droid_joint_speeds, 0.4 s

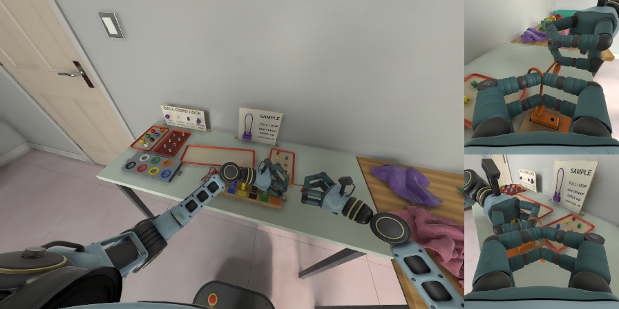R joints -10 45 -5 122 90 -34 42, 479 -146 111, 61 75 -24, 78 -63 0, 0, tips 19 -3 110, 19 6 111, -19 5 110, -19 -5 110. L joints 22 11 -36 93 78 -48 34, 490 -107 83, 23 -94 -24, -97 -23 0, 0, tips 19 5 109, 19 -7 109, -19 -6 109, -19 6 109. Torso joints 623. Base. Camera 130 18 547, 69 16 -71, 22 -97 0

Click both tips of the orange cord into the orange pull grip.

[0.01, 0.00, 0.00, 0.00, 0.00, 0.00, 0.00, 1.00, 0.000, 0.000, 0.000, 0.000, 0.000, 0.000, 0.000, 0.000, 0.000, 0.000, 0.000, 0.000, 0.01, 0.01, 0.02, -0.03, 0.04, -0.01, -0.05, 1.00, 0.000, -0.001, -0.002, 0.000, 0.004, -0.003, 0.000, 0.002, -0.004, 0.000, 0.000, 0.000, 0.000, 0.000, 0.000, 0.000]
